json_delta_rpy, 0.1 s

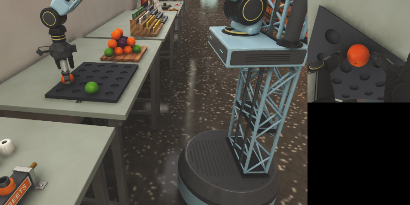R 867 49 865, 0 0 -100, 34 -94 0, 54, tips 0 -41 176, 30 125 157, 0 36 178, -30 121 160. Camera 448 1068 1318, 1 -86 -51, -100 0 -2

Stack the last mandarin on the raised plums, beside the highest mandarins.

{"arm": {"position": {"x": 0.1, "y": 0.1, "z": 4.3}, "grip": 0.25, "thumb": {"thumb_x": 0.0, "thumb_y": 2.0, "thumb_z": -0.7}, "index": {"index_x": 0.0, "index_y": -3.1, "index_z": 2.6}, "middle": {"middle_x": 0.0, "middle_y": -2.8, "middle_z": -0.7}, "ring": {"ring_x": 0.0, "ring_y": -4.2, "ring_z": 3.6}}}
